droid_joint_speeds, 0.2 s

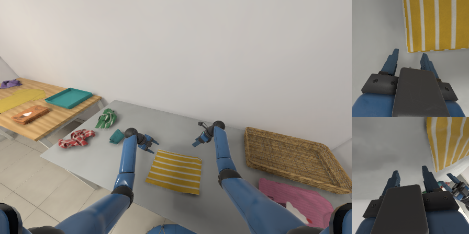R joints 6 33 65 33 -97 123, 638 -151 871, 5 54 -84, -84 48 26, 58. L joints 6 22 84 31 -99 -123, 594 153 868, 13 -50 -86, -80 46 -39, 58. Torso joints 668. Base. Head 0 42. Camera 114 0 1601, 74 0 -67, 0 -100 0

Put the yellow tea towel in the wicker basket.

[-0.11, 0.01, 0.03, -0.16, -0.11, -0.56, 0.38, -0.24, -0.13, 0.26, -0.23, -0.12, 0.86, 0.39, 0.000, 0.000, 0.000, 0.00, 0.00, 0.00]
